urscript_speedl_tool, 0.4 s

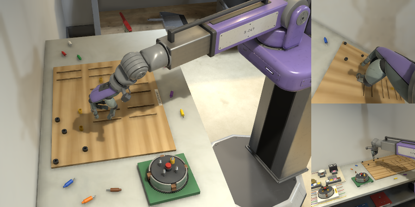R -173 862 900, 0 100 0, -100 0 9, 11, tips 15 26 122, 15 69 123, 7 36 86, -9 31 78, -18 32 70. Base. Camera 1847, 0 67 74, 100 0 0

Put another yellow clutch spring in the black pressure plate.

speedl(in_tool([-0.092, 0.185, 0.088, 0.00, 0.00, -0.03]), a=5)
rq_move(225)
set_thumb([0.000, 0.000, 0.000])
set_index([0.000, 0.000, 0.000])
set_middle([0.000, 0.000, 0.000])
set_ring([0.000, 0.000, 0.000])
set_little([0.000, 0.000, 0.000])
set_base([0.000, 0.000, 0.000])
